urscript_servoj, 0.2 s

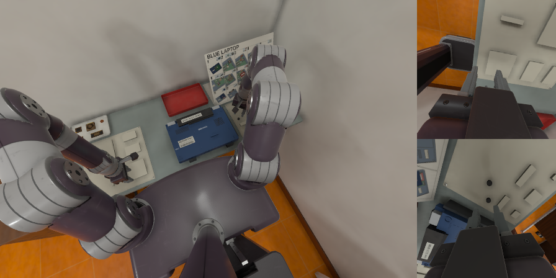R joints 31 34 56 66 1 24 15, 396 -386 73, 0 1 -100, -72 -69 -1, 32. L joints 15 27 42 119 1 -8 74, 284 249 102, 0 0 -100, 100 0 0, 40. Torso joints 814. Base. Camera -3 -25 862, 37 -16 -91, -40 -92 0
servoj([0.5344, 0.5927, 0.9721, 1.1605, 0.0186, 0.4201, 0.2560]) # right
rq_move(168) # right
servoj([0.2665, 0.4744, 0.7309, 2.0705, 0.0109, -0.1316, 1.2917]) # left
rq_move(146) # left
set_torso([0.814])
set_base([0.000, 0.000, 0.0000])

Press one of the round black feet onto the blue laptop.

servoj([0.5472, 0.6708, 0.9623, 1.1077, -0.0044, 0.4013, 0.2499]) # right
servoj([0.2665, 0.4753, 0.7308, 2.0700, 0.0152, -0.1316, 1.2875]) # left
